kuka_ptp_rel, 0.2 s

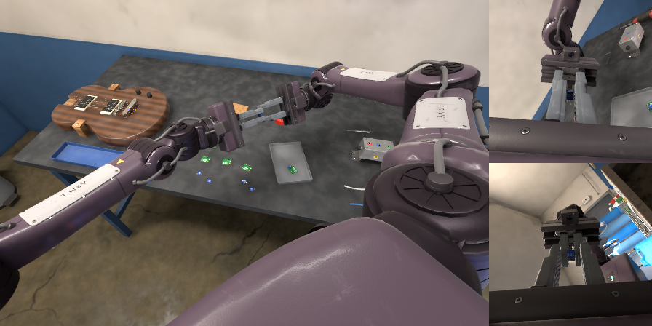R joints 69 75 -95 63 -46 103 -32, 457 -393 1084, 9 99 12, -63 15 -77, 23. L joints 74 -5 -98 68 0 20 -157, 445 -364 1099, -10 -99 -12, -63 15 -76, 9. Torso joints 789. Camera 114 -52 1492, 48 -38 -79, -63 -78 0

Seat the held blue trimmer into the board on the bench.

R: PTP_REL {A1 3.15, A2 -0.14, A3 -4.65, A4 -1.71, A5 4.35, A6 -0.24, A7 5.63}
R: GRIP(45.9)
L: PTP_REL {A1 0.01, A2 2.58, A3 0.02, A4 0.15, A5 -0.93, A6 2.40, A7 1.41}
L: GRIP(0.0)
